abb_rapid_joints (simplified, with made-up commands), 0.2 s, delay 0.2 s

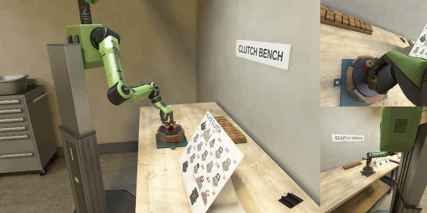R joints -29 36 120 -89 97, 271 -383 111, -1 10 -99, 21 -97 -10, 16, tips 14 33 124, 26 65 126, 6 64 125, -10 43 56. Torso joints 931. Base. Camera -658 -1279 646, 67 67 -32, 70 -71 -5
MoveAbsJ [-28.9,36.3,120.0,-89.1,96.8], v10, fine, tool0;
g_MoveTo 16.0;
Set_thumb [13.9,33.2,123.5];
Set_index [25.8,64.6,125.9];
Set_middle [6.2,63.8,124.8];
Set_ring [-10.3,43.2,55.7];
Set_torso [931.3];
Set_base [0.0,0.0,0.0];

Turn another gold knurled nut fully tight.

MoveAbsJ [-27.1,34.6,119.4,-92.7,99.4], v80, fine, tool0;
g_MoveTo 0.9;
Set_thumb [20.9,63.2,109.5];
Set_index [20.8,41.6,116.9];
Set_middle [5.6,45.2,116.1];
Set_base [-0.2,0.0,0.0];
